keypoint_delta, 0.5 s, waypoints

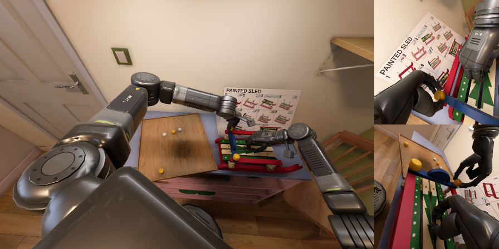R 345 579 336, 0 100 1, -83 0 56, 15, tips 16 32 124, 24 62 125, 7 62 125, -10 40 66, -22 39 59. L 232 509 426, 0 100 0, -70 -1 -72, 20, tips 16 -29 124, 24 -64 126, 6 -64 125, -10 -40 63, -21 -39 57. Base. Head 34 49. Camera 658, 0 75 66, 100 0 0

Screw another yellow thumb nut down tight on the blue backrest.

R503518496509500492488500506t498488502i500500500m500500500r500500500l500500499 L501501501502499527496499472t501481494i498511496m500509496r500500495l500499496 B500500500 E499500
